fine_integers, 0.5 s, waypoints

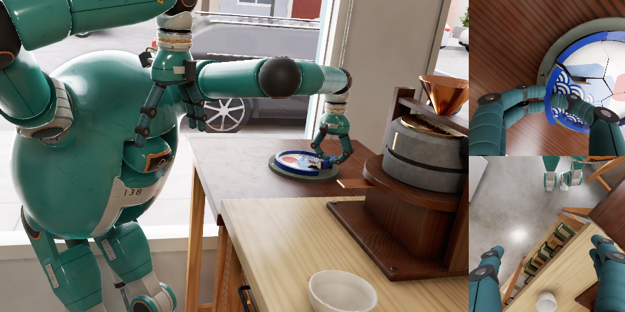R 345 -140 246, 0 0 -100, 0 100 0, 126, tips 0 -75 146, 12 74 147, -12 74 147. L 423 450 44, 8 0 -100, -100 1 -8, 4, tips 0 12 129, 12 -9 130, -12 -9 130. Base. Camera 889 -731 513, -52 77 -36, 81 59 9
34461,-13961,24629,3,-31413,5,12610,0,-7488,14559,1152,7362,14674,-1151,7363,14674,42273,44961,4368,-21692,21874,-840,358,0,1195,12870,1152,-877,13028,-1151,-867,13026,0,0,0

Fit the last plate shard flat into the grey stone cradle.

34465,-13950,24635,0,-31414,-5,12610,0,-7487,14560,1152,7360,14675,-1151,7360,14675,42289,44927,4171,-21742,21813,-912,0,0,575,12478,1151,-238,12735,-1151,-286,12735,-8,-12,0
